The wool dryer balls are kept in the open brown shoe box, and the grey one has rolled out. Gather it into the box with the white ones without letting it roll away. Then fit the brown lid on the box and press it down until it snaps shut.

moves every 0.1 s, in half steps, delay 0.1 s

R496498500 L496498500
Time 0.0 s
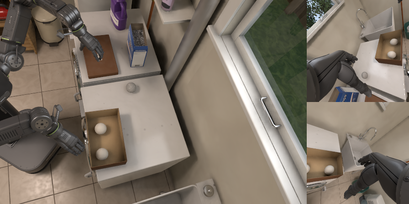C563 R462741310500600500588500452081t513490603i518589604m503590605r489590602l476588586e373697287 L469727413500600500412500548081t513510603i518411604m503410605r489410602l476412586e391704468

L495504506
L494514518500498500500
L492530541500494500500
L489548567500490500500
L487564587500486500500e454544536
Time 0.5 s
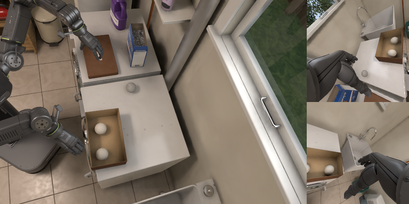C563 R462741310500600500588500452081t513490603i518589604m503590605r489590602l476588586e373697287 L468730416500600500411500546081t513510603i518411604m503410605r489410602l476412586e389707470

L484574597502484500500e444540533
L484576601502484500500e439534526
L484576601502484500500e442532520
L486578603502484500500e444526514
L486578603502484500500
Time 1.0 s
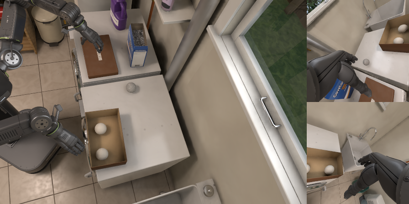C563 R462741310500600500588500452081t513490603i518589604m503590605r489590602l476588586e373697287 L466748440500600499406500535081t513510603i518411604m503410605r489410602l476412586e378716477

L485578605502484500500
L484578603502484500500
L484578603502484500500
R496500498 L484576603502484500500
L486576603502484500500
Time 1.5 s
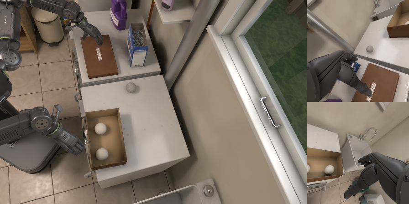C563 R462741310500600500588500452081t513490603i518589604m503590605r489590602l476588586e373697287 L463766463500600499403500523081t513510603i518411604m503410605r489410602l476412586e367722479

L486576603502484500500
L486578603502484500500
L486576603502484500500
L486576603502484500500
L486576603502484500500
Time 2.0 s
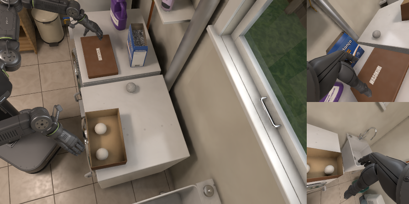C563 R462741310500600500588500452081t513490603i518589604m503590605r489590602l476588586e373697287 L461782484500600499401500513081t513510603i518411604m503410605r489410602l476412586e364729481

L486576603502484498500
L486576603502484498500
L486576603502484500500
L486576603502484500500
L486574601502484500500
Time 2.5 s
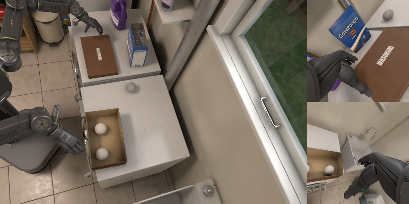C563 R462741310500600500588500452081t513490603i518589604m503590605r489590602l476588586e373697287 L458802509500600499400500499081t513510603i518411604m503410605r489410602l476412586e367740484

L488572597502484500500
L490560581502488500500
L492544559504490500500
L494524536
hold
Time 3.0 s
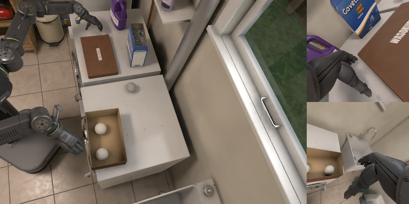C563 R462741310500600500588500452081t513490603i518589604m503590605r489590602l476588586e373697287 L456816528500600499401499490081t513510603i518411604m503410605r489410602l476412586e375752484

hold
hold
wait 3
L496496500
L494496499
hold
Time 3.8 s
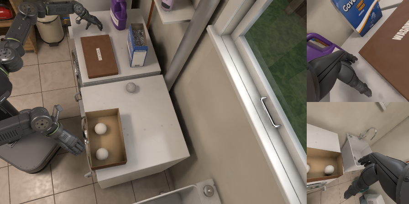C563 R462741310500600500588500452081t513490603i518589604m503590605r489590602l476588586e373697287 L456817529500600500401500489081t513510603i518411604m503410605r489410602l476412586e376753484

hold
hold
L496510498
L496526498
L494548495
L495560493
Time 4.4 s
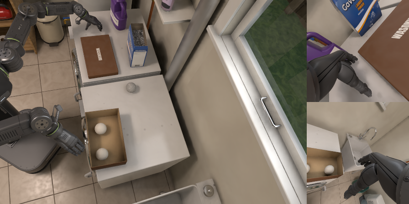C563 R462741310500600500588500452081t513490603i518589604m503590605r489590602l476588586e373697287 L455819529499600500401500489081t513510603i518411604m503410605r489410602l476412586e376754484

L498550480
L501528466
L503508450
R496498498 L502500440
L503498434e488462503
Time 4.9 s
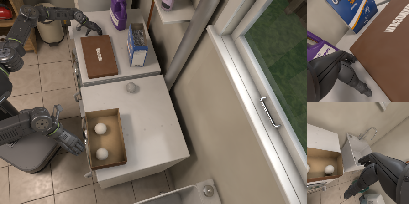C563 R462741310500600500588500452081t513490603i518589604m503590605r489590602l476588586e373697287 L455828524500600501401500489081t513510603i518411604m503410605r489410602l476412586e375756484

L505498432e496458504
L505498434e500456500
L503498434
L503496434
L501498432
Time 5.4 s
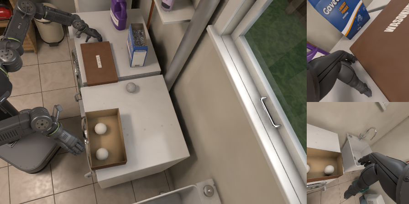C563 R462741310500600500588500452081t513490603i518589604m503590605r489590602l476588586e373697287 L457828510500600501401500489081t513510603i518411604m503410605r489410602l476412586e374747484

L503498432
L503498434
L504498440
L501496446498500498500
L501498448
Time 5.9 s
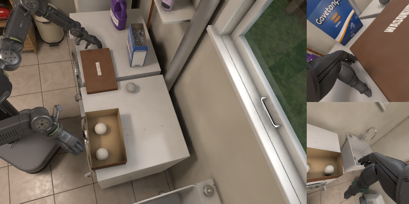C563 R462741310500600500588500452081t513490603i518589604m503590605r489590602l476588586e373697287 L458828495500600501401500489081t513510603i518411604m503410605r489410602l476412586e381733482

L500500442
L499504434
L499504434
L498498441
L496488463
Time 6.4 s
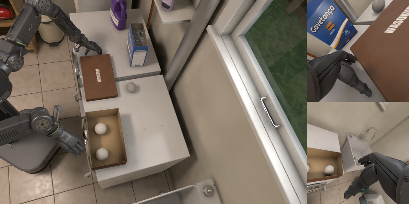C563 R462741310500600500588500452081t513490603i518589604m503590605r489590602l476588586e373697287 L459828484501600500401501489081t513510603i518411604m503410605r489410602l476412586e402718472

L493470487
L494436503
L493410509
L493414507
L495436506
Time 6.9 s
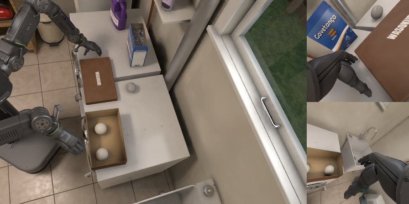C563 R462741310500600500588500452081t513490603i518589604m503590605r489590602l476588586e373696287 L459821478501600500401501489081t513510603i518411604m503410605r489410602l476412586e400710469

L496468502
L498486502500500502500
hold
hold
hold
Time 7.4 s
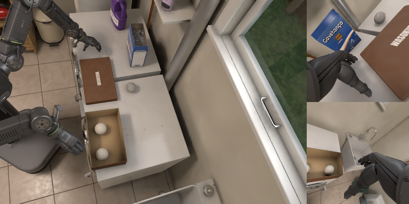C563 R462741310500600500588500452081t513490603i518589604m503590605r489590602l476588586e373697287 L458810479500600500401500489081t513510603i518411604m503410605r489410602l476412586e393706469

L498498498
L507504489498504500500
L527512469496514502500
L555522437494526503500
L586526406492538503500
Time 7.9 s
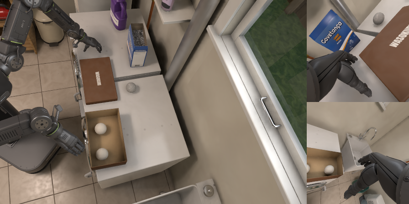C563 R462741310500600500588500452081t513490603i518589604m503590605r489590602l476588586e373697287 L459811478500600499400499490081t513510603i518411604m503410605r489410602l476412586e393708470

L613522379492546499500e545606535
L637506361495550493500e553628531
L655482355501546488500e569646517
L663452358506536482500e581646496
L662426368506522477500
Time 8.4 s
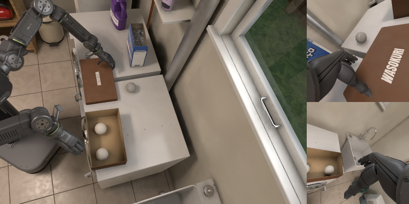C563 R462741310500600500588500452081t513490603i518589604m503590605r489590602l476588586e373697287 L486815451498600495403500526081t513510603i518411604m503410605r489410602l476412586e404730476

L650406386504508476500
L630400409502496480500
L604406430499486486500e582590428
L577420450497482490500e570570429
L552438465497482494500e552550439
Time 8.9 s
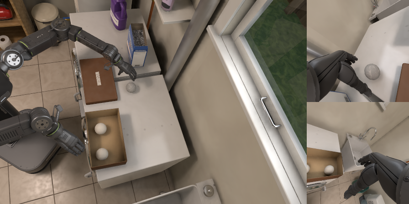C563 R462741310500600500588500452081t513490603i518589604m503590605r489590602l476588586e372696287 L519797427511599498406511532081t513510603i518411604m503410605r489410602l476412586e423757466

L530460477496486498500e537534453
L513478487e521514474
Le509508487
hold
hold
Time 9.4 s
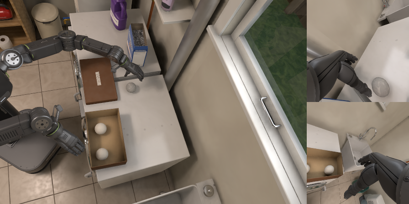C563 R462741310500600500588500452081t513490603i518589604m503590605r489590602l476588586e372696287 L527788422513599497404513523081t513510603i518411604m503410605r489410602l476412586e430764457

hold
R496500500
R496510500e504516502 L496510498e502514498
R496528500e504532502 L496526500e502530498
R496544498e504548502 L496542500e502546496
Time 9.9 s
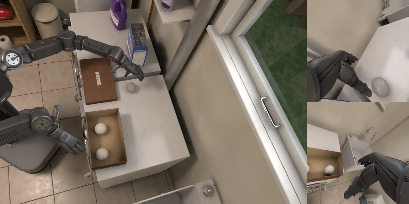C563 R462742310500600500588500452081t513490603i518589604m503590605r489590602l476588586e372697287 L527790422513599497404514523081t513510603i518411604m503410605r489410602l476412586e430764457

R498548498e504552502 L498546500e502552496
R498540500e504548502 L498540500e502546496
R496524500e504530502 L496524500e502530496
L496508500
hold
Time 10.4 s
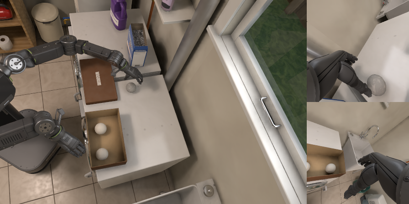C563 R462751310500600500588500452081t513490603i518589604m503590605r489590602l476588586e372706287 L527798422513599497404514523081t513510603i518411604m503410605r489410602l476412586e430774457

hold
hold
hold
L494520499
L490544499
L488576499
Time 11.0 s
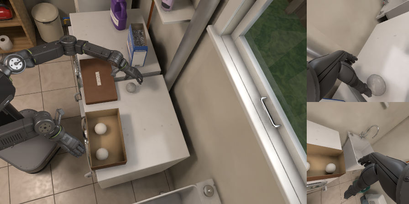C563 R462751310500600500588500452081t513490603i518589604m503590605r489590602l476588586e372706287 L527799422513599497404514523081t513510603i518411604m503410605r489410602l476412586e430774457

L492592499
L496594500
L500586498
L500572498
L500562498t500498501i500502501m500503500r500503500l500502501
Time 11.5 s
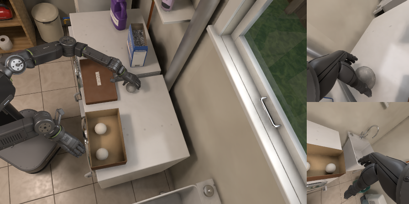C563 R462751310500600500588500452081t513490603i518589604m503590605r489590602l476588586e372706287 L526816422513599497404514523081t513510603i518411604m503410605r489410602l476412586e428779458

L500546498t500492501i500508501m500508500r500508500l500506503
L500530498t500489501i500512501m500512500r500512500l500508504
Lt500490500i500509500m500507500r500506500l500504502
L496504500t500494501i500501500m500501500r500505500l500504502
Lt500499500i500501500m500502500r500502500l500504502
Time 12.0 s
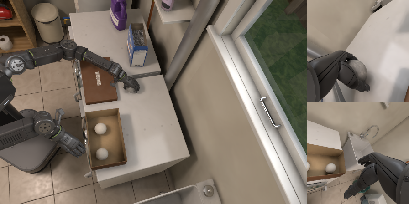C563 R462751310500600500588500452081t513490603i518589604m503590605r489590602l476588586e372706287 L527828422513599497404514523065t513500605i518423605m503421605r490421602l476419589e428784456

Lt500497500m500501500r500504500
Lt500492500i500505500m500502500
Lt500499500i500502500m500503500
Li500504500m500505500r500505500l501505501
Li500499500m500505500
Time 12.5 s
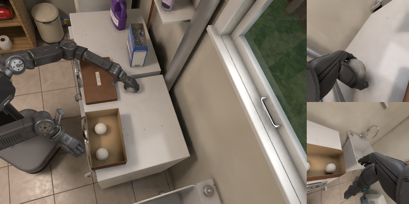C563 R462751310500600500588500452081t513490603i518589604m503590605r489590602l476588586e372706287 L526829422513599497404514523058t513494605i518425605m503423605r490424602l476423591e428784456

Li500499500m500499500r500504500
Lt500494500i500502500m500499500r500499500
Lt500490500i500505500m500501500r500501500
hold
L498492498t500492500i500505500m500504500r500502500l500502500
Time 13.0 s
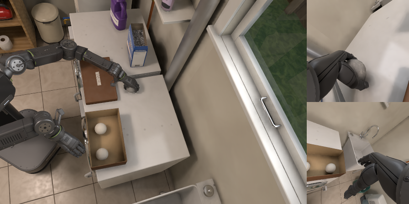C563 R462751310500600500588500452081t513490603i518589604m503590605r489590602l476588586e372706287 L526828422513599497404514523057t513495605i518426605m503424605r489426602l477428592e428784456

L498480498t500492500i500505500m500505500
L496458496i500505500l500502500
L495432491500498500500r500502500
L488414477500496502500r500502500
L483408454500492502500r500502500
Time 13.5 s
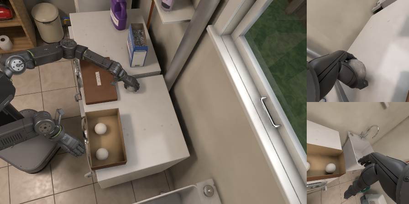C563 R462751310500600500588500452081t513490603i518589604m503590605r489590602l476588586e372706287 L526824422513599497404514523052t513492605i518429605m503426606r489427602l477430592e428782457

L477412431500488504500
L473422413500486504500
L470434402500484504500t499492499i500505500m500505499r500502500l500502500e532500459
L466444396500484504500e535502451
L465450392500484504500e539490448
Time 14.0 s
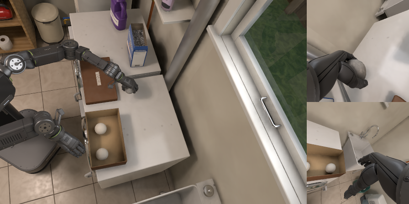C563 R462751310500600500588500452081t513490603i518589604m503590605r489590602l476588586e372706287 L522805407511599498402511514049t513490605i518430605m503427605r489428602l477431592e433779453

L463456390499486506500t500495500i500503500m500503500e542476444
L463462388499486506500t500497500i500502500e544452446
L463466386499486506500t500498500i500501500m500502500e543420448
L463470386500486504500t500499500e542400444
Re502502500 L463474388500484504500m500501500e537390435
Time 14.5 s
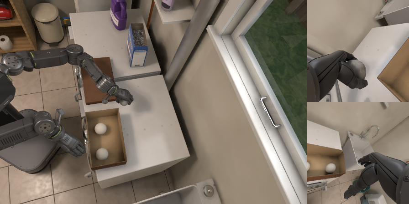C563 R462751310500600500588500452081t513490603i518589604m503590605r489590602l476588586e372707287 L514796382507600499400507502049t513491604i518431605m503428605r489429602l477432592e442772441

L461480388502484504500i500500499e530394421
L463484390501484506500t500499500e526408406
L463488390501484506500i500499500e519420395
L463494388500484504500e511432389
L463500388500486504500e504442384
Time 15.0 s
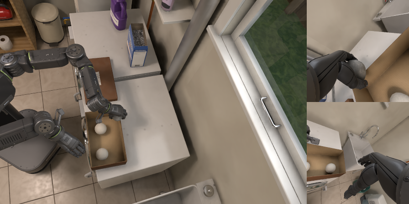C563 R462751310500600500588500452081t513490603i518589604m503590605r489590602l476588586e372706287 L506792356503600500401503490050t513491604i518430605m503428605r489429602l477433592e448750423

L463504390500486504500e496454381
L467506404500488504500t499500500e491464393
L475506429500490502500e489474412
L484502456e490482445
L490500481t500498500i500501500
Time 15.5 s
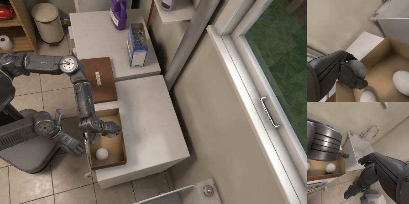C563 R462751310500600500588500452081t513490603i518589604m503590605r489590602l476588586e372706287 L499793334500600500402500479051t513492604i518430605m503428605r489429602l477433592e448739400

Lt501496500i500502500
Lm500502500
Li500502500l500501500
hold
L498510500t499498500i500501500
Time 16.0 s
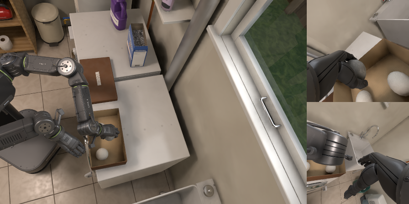C563 R462751310500600500588500452081t513490603i518589604m503590605r489590602l476588586e372706287 L498793331500600500402500479049t513491604i518431605m503428605r489429602l477433592e447737397

L496532500e499504488
L498562500t499499500e501516486
L496592500e506534481
L496612500e508550479
L496618500e508560479
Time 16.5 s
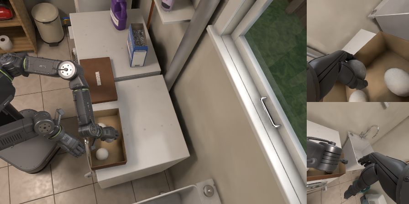C563 R462751310500600500588500452081t513490603i518589604m503590605r489590602l476588586e372706287 L499803331500600500402500479050t513492604i518431605m503428605r489429602l477433592e447740395

L496606500
L496584500
L496560500
L498538502
L498522502t500499500m500501500
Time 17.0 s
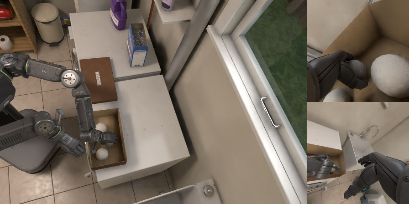C563 R462751310500600500588500452081t513490603i518589604m503590605r489590602l476588586e372706287 L498826331500600500402500479050t513492604i518431605m503428605r489429602l477433592e449751391

Lt500499500i500500501m500501500
L498504500t500501500i500499500m500498500r500499500l500499500
Lt500502500i500498500m500497500r500498500l500498500
Lt500503500i500497499m500496500r500497500l500497500
Lt500503500i500497500m500496500r500496500l500496500
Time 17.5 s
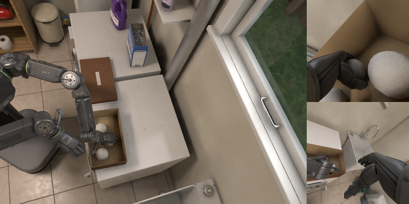C563 R462751310500600500588500452081t513490603i518589604m503590605r489590602l476588586e372706287 L498828331500600500402500479053t513494604i518429605m503427605r489428602l477432592e449753391

Lt500509500i500491500m500492500r500492500l500491498
Lt500512500i500489500m500490500r500489500l500488497
Lt500509500i500491500
Lt500503500l500495498
Ll500497498
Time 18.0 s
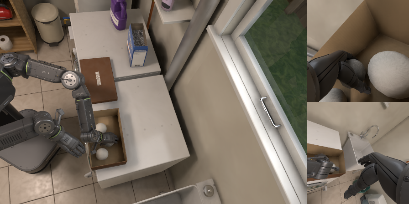C563 R462751310500600500588500452081t513490603i518589604m503590605r489590602l476588586e372706287 L498828331500600500402500479078t513506604i518416605m503416606r489416602l477418589e449753391

hold
Ll500499500
Ll500499500
hold
hold
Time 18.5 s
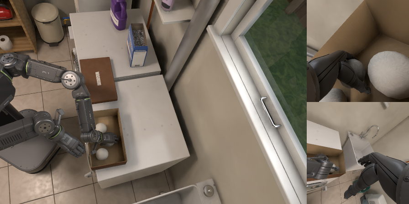C563 R462751310500600500588500452081t513490603i518589604m503590605r489590602l476588586e372706287 L498828331500600500402500479078t513506605i518416605m503415606r489416602l477416588e449753391

R497500508500498498500t500505501i500495501m500494500r500495500l500496502 L496484502
R496502520t500511501i500489501m500489500r500489500l500492504 L496464502
R492506539502494496500t500511501i500487501m500488500r500488500l500492504 L498432502
R490510555503492494500t500512500i500489500m500488500r500488500l500494503 L498404500t500497500i500503500m500502500r500502500l500502501
R489512565503490492500t500511500i500489500m500488500r500488500l501492502 L498384500t500492500i500508500m500508500r500508500l500507503
R496498500500500500500t500512500i500489500m500488500r500488500l501489502 L498498500t500488500i500511500m500511500r500511500l500510504e500506496
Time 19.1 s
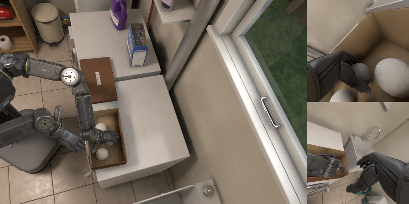C563 R462752316502600501589499455061t513502605i518575606m503576605r490576602l476579590e372706288 L498819331500600500402500479076t513505605i518417606m503416606r489416602l477416588e449748393

Rt500501500i500501500m500499500r500494500 Lt500489500i500510500m500511500r500511500l500509503e501524488
Rt500505500i500499500m500499500r500495500l500493500 L496552500t500497500i500501500m500501500r500505500l500504501
Rt500505500i500498500m500499500r500497500l500495500 Lt500496500i500502500m500501500r500503500l500503500
Rr500497500 Lt500496500i500502500m500501500r500504500l500504500
Rt500505499i500497499m500497499 Lt500494500i500504500m500504500
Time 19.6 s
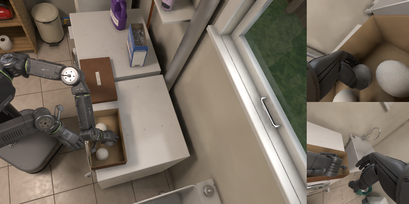C563 R462752315502600501589499455042t513513605i518567606m503568605r490564602l477566592e373706288 L498818331500600500402500479055t513494605i518427606m503425605r489428602l477427592e449748393

Rt501517496i500490498m500493499 Lt500493500i500504500
Rt500501500i500497500m500497500 Lr500501500
Rt500496501 Lm500504500l500501500
Rm500500501
hold
